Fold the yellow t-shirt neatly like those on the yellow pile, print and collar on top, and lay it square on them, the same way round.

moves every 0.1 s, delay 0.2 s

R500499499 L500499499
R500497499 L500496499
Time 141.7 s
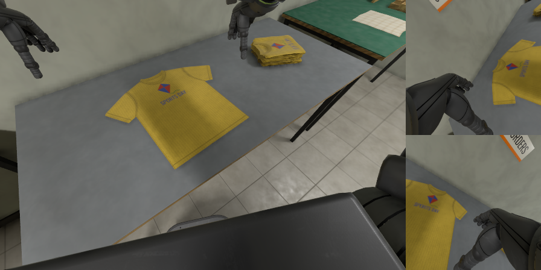C557 R522556357500600500480500598081t513490603i518589604m503590605r489590602l476588586e595514299 L414551332500600500520500402080t513510603i518411604m503410605r489410602l476412586e381517243 E489557

R500490499e499491501 L501490499e501491501
R501481499e499483500 L501481499e501482501
R501473499e499476500 L501473499e501476501
R501471498e499475500 L500471498e501474501
R500473498e499475501 L500473498e500475501
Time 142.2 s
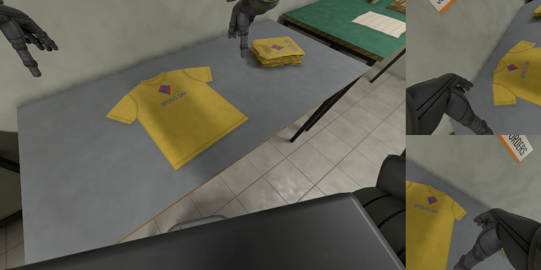C557 R522555357500600500480500598081t513490603i518589604m503590605r489590602l476588586e595514298 L414550332500600500520500402080t513510603i518411604m503410605r489410602l476412586e381517243 E489557

R500480499e500477502 L501481499e499477501
hold
hold
L500499499
hold
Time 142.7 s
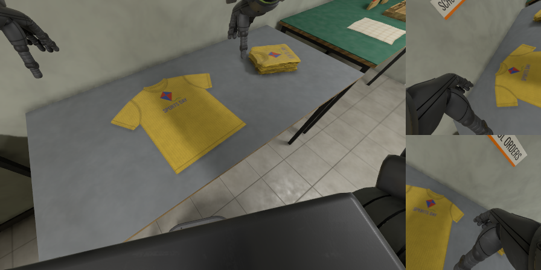C557 R522556357500600500480500598081t513490603i518589604m503590605r489590602l476588586e595514299 L414551332500600500520500402080t513510603i518411604m503410605r489410602l476412586e381517243 E489557

hold
hold
B505496493
B514486479
B524475464
B532466451
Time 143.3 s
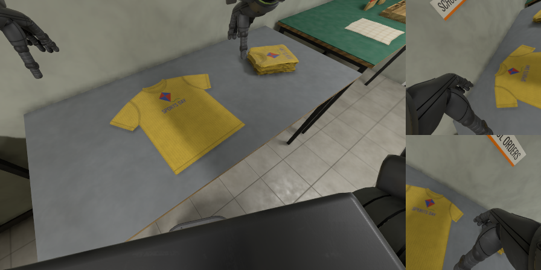C556 R522555357500600500480500598081t513490603i518589604m503590605r489590602l476588586e594514300 L414551332500600500520500402080t513510603i518411604m503410605r489410602l476412586e381517243 E489557

R507503505 B536461443
B538459441
B536462445
B530468453
B521478466
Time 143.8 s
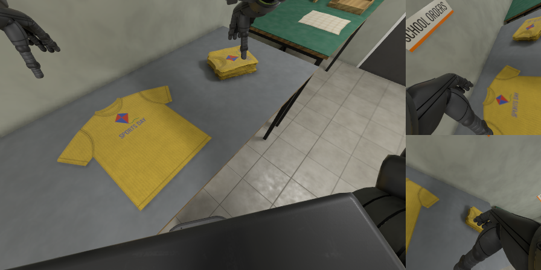C557 R522556357500600499480501598081t513490603i518589604m503590605r489590602l476588586e591514297 L414551331500600499520499402080t513510603i518411604m503410605r489410602l476412586e378516237 E489557

B511489482
hold
hold
hold
hold
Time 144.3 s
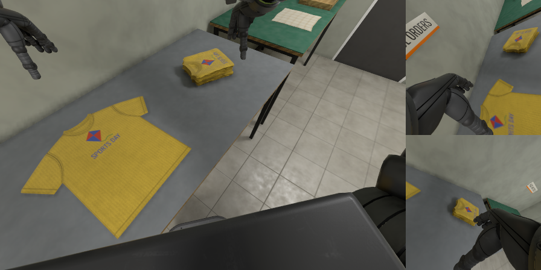C557 R521556356500600500480500598081t513490603i518589604m503590605r489590602l476588586e594514298 L414551331500600500520500402080t513510603i518411604m503410605r489410602l476412586e380517242 E489557

hold
hold
hold
hold
hold
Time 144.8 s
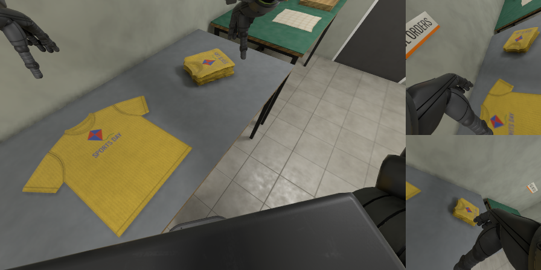C557 R522556357500600500480500598081t513490603i518589604m503590605r489590602l476588586e594514298 L414551332500600500520500402080t513510603i518411604m503410605r489410602l476412586e380517243 E489557

hold
hold
E503500
E521499
E551498
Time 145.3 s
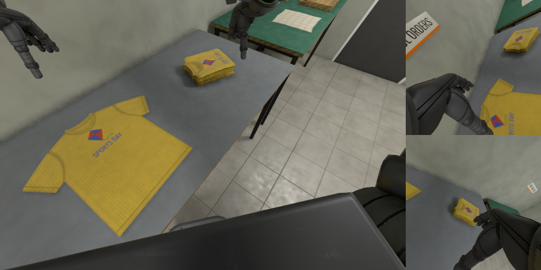C557 R522556357500600500480500598081t513490603i518589604m503590605r489590602l476588586e595514299 L414551332500600500520500402080t513510603i518411604m503410605r489410602l476412586e381517243 E489557

E584496
E609495
E618495
E609496
E582497
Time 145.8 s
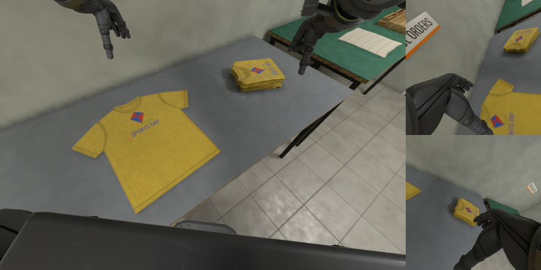C556 R565556340500600500517500599081t513490603i518589604m503590605r489590602l476588586e612514260 L455551356500600500483500401080t513510603i518411604m503410605r489410602l476412586e392517285 E510556

hold
hold
hold
hold
hold
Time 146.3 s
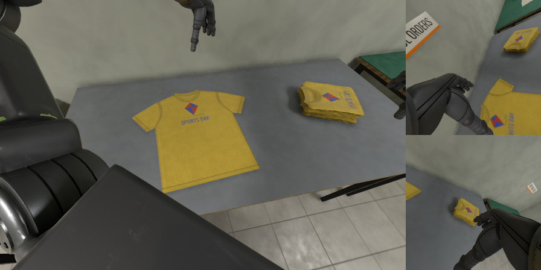C555 R598556311500600500550500587081t513490603i518589604m503590605r489590602l476588586e614514220 L500552363500600500451500413080t513510603i518411604m503410605r489410602l476412586e417517319 E530555

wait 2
R498500498 L499500499
R495501498500499500500 L498501500r500501500
R490502498500497500500 L496503502500501500500
R484504497500495500500t500501500r500499500l500499500 L494505503500502500500t500499500l500501500
R478506497500493500500i500499500m500499500 L491507505i500501500m500501500
R473508496500492500500t501500500i500499500m500499500r500499500l500499500 L489509507501503500500t500498501i500502501m500502500r500501500l500501500
